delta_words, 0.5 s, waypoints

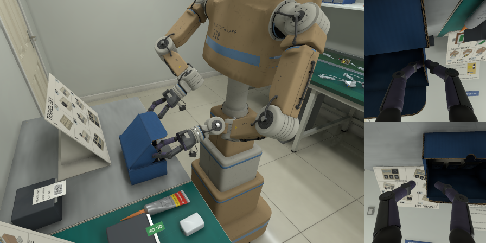R -142 495 766, -77 59 -24, 30 0 -95, 41, tips 0 -29 146, 0 29 147. L -100 524 570, -90 24 -37, 35 -10 -93, 0, tips 0 5 145, 0 -8 146. Base. Camera 1480, -1 56 83, 100 1 0

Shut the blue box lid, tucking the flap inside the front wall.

R left 9 up 52 away 24 tipnear 4 ccw 8 tipleft 3 open 1t500500500i500500500 L left 1 down 1 away 1 tipnear 1 open 1t500486493i500525486 B500500500
